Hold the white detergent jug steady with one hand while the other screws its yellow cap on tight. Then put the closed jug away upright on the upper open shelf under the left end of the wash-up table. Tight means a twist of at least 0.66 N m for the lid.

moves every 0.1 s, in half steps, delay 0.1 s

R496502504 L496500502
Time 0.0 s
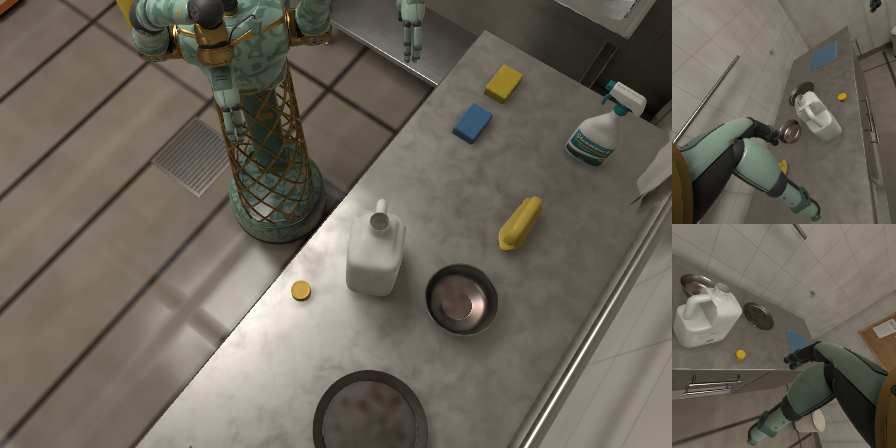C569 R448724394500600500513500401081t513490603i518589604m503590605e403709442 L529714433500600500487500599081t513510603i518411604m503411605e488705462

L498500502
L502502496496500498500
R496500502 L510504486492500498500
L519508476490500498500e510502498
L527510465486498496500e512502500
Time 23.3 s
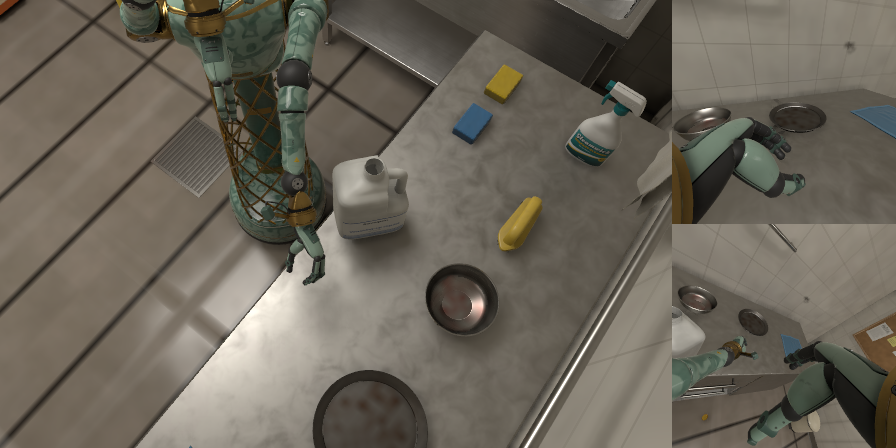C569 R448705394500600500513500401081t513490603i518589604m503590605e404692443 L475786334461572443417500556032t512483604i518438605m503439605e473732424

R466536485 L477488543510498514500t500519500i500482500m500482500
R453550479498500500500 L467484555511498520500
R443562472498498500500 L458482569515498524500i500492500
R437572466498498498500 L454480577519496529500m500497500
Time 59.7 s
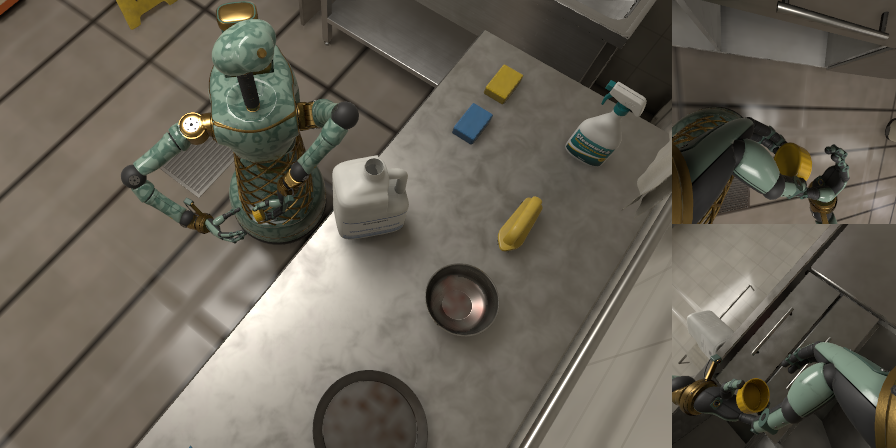C569 R421884405592474530526483405072t513497605i517581606m503581605e343865433 L437879409408526471470405509040t512487605i517434605m503435605e501810451

R500456502e500458498 L502458502e500460498
R500458502e500458498 L502458502e502462498
R502460502e502460498 L500460502e502464496
R502460502e502462498 L500460502e502464496
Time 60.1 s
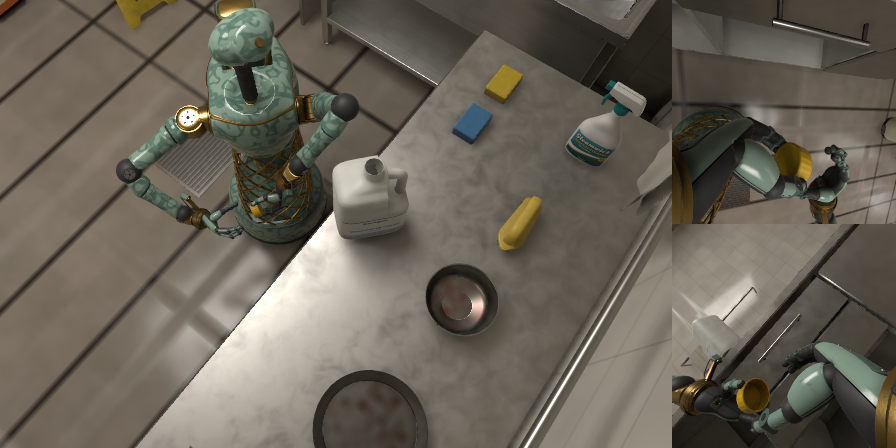C569 R420875405592474530526483405072t513497605i517581606m503581605e343856433 L437870409408526471470405509040t512487605i517434605m504435605e500800451

R502462502e502462498 L502462502e500462496
R500466502e504464496 L502466502e496462492
R500472502e506468494 L502474502e494466488
R502480502e504476496 L500480502e496476492
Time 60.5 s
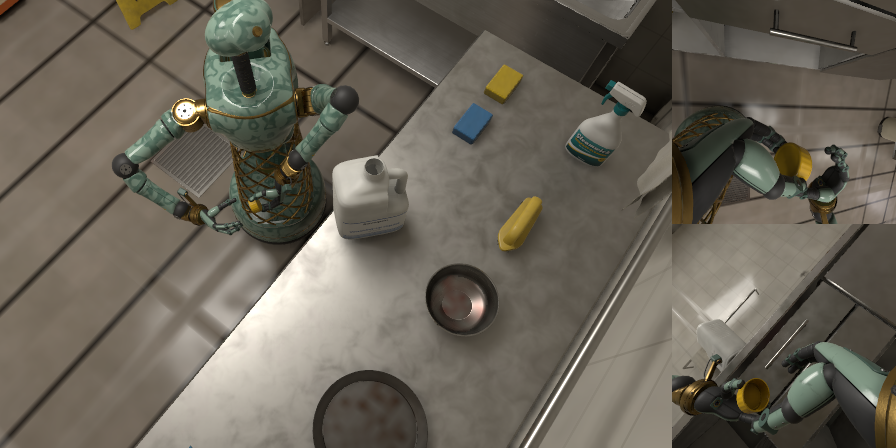C569 R420867405592474530526483405072t513497605i517581606m503581605e343847433 L437862409408526471470405509040t512487605i517434605m504435605e500792451

R502486502e502486498 L500486502e500488496
Re500494498 L502492502e504498498
Le504502498
hold
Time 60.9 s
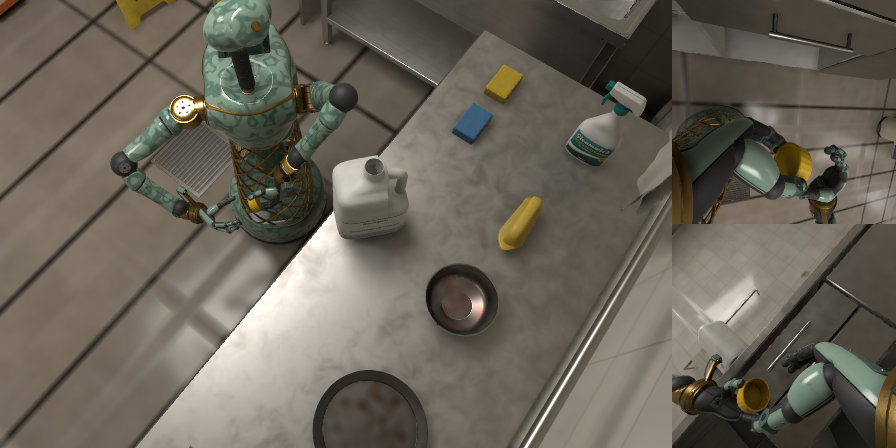C569 R420865405592474530526483405072t513497605i517581606m503581605e344844433 L437860409408526471470405509040t512487605i517434605m504435605e499788450

L500498502
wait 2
R502496502 L502498502
R502490502e500492498 L502492502e502496496
R500484502e502486498 L502484502e500488496
